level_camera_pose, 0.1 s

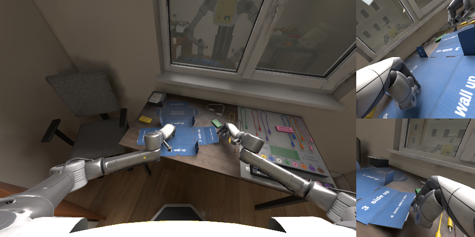R 268 674 463, -43 86 26, 0 -29 96, 0, tips 22 48 87, 18 52 135, 7 47 81, -11 43 72. L -35 691 457, 14 95 27, -45 30 -84, 0, tips 22 -48 87, 19 -51 134, 7 -47 81, -11 -44 71. Base. Head 0 49. Camera 706, 0 75 66, 100 0 0
R567668366457586526500471596000t500500500i500500500m500500500r500500500 L491673364514595527455530416000t500500500i500500500m500500500r500500500 B500500500 E500500

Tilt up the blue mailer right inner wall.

R563663366456586526499471596000i499501500 L491674364514596526455530416000i499495502m500500501
